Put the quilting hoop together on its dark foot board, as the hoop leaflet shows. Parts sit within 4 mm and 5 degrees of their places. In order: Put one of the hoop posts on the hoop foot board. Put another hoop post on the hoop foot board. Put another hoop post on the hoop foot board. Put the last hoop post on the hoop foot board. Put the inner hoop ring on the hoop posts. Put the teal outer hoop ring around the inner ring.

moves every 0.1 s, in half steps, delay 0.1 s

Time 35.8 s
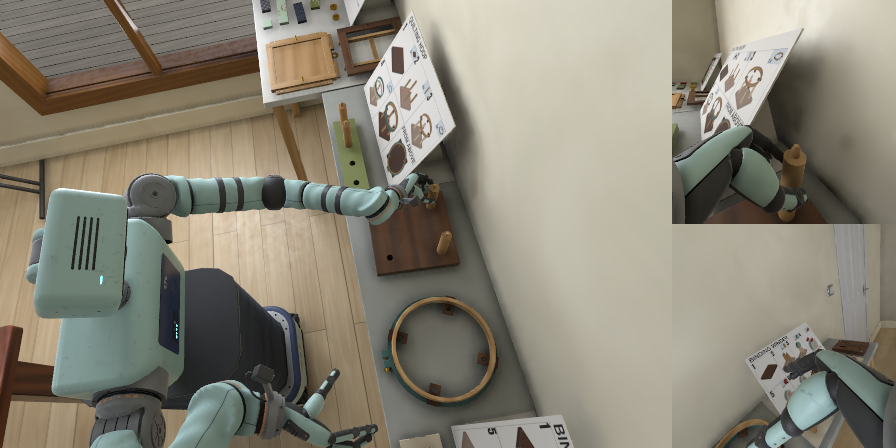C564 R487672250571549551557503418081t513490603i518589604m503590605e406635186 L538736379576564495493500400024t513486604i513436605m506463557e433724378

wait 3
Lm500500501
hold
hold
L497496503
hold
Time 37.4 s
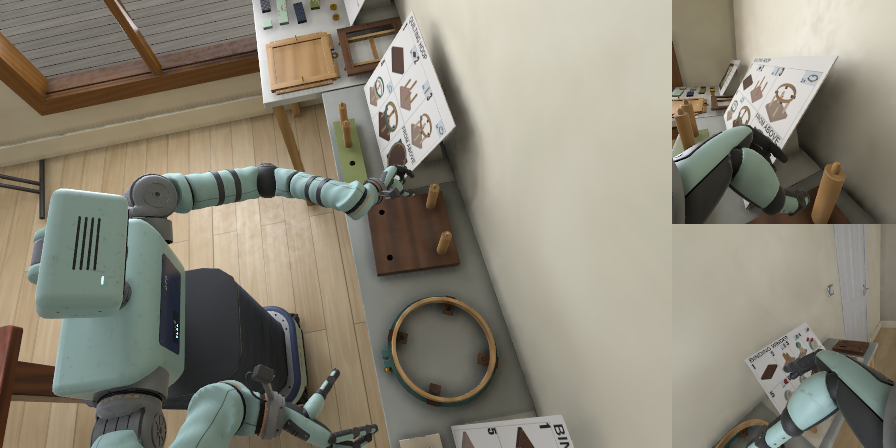C564 R487672250571549551557503418081t513490603i518589604m503590605e406635185 L522728383576564501501501400026t513488604i513434605m506463562e427725389

L403492545498482501500
L408494551500482503500
L411492559500482503500e449482564
L416492565500482500500e445478562
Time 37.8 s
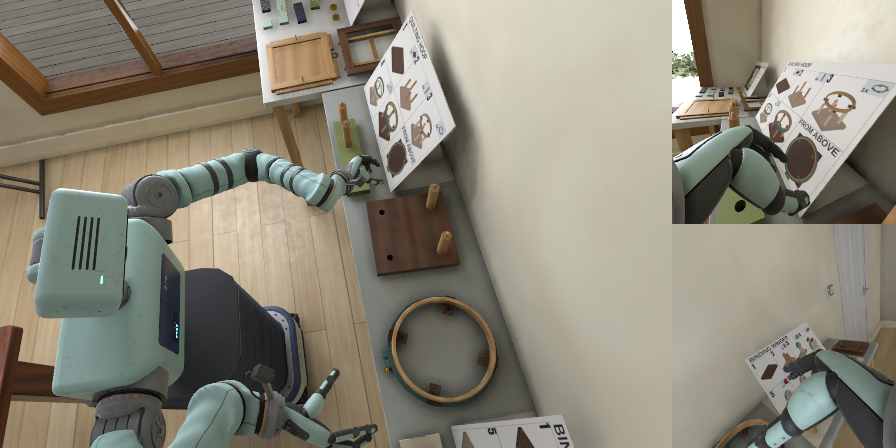C564 R487672250571549551557503418081t513490603i518589604m503590605e406635185 L500727393575565510513500401026t513488604i513434605m506463562e415726402

L422492573500484500500
L429490578500484503500
L433490582500482503500
L435490585501484502500
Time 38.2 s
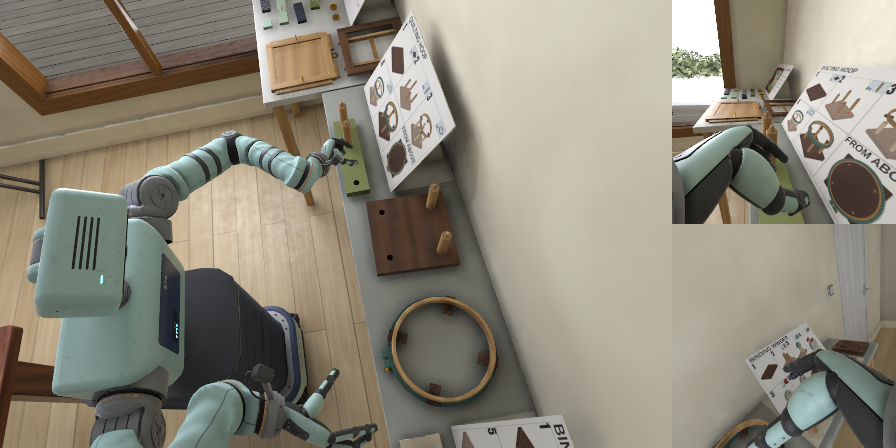C564 R487672250571549551557503418081t513490603i518589604m503590605e406635185 L484725409573565519525500403026t513488604i513434605m506463562e401722415

L438492586500484500500
L446496582500484500500
L464502567501486502500
L484506547501486502500
